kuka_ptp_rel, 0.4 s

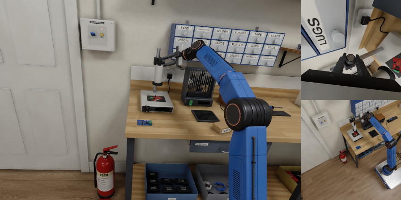R joints 83 18 58 42 52 66, 523 -933 274, 61 -67 -42, 0 53 -85, 38. Camera 710 260 508, -9 -91 -40, -99 6 8

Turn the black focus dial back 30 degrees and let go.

PTP_REL {A1 -0.08, A2 -3.98, A3 11.95, A4 18.42, A5 -13.90, A6 -28.11}
GRIP(19.9)
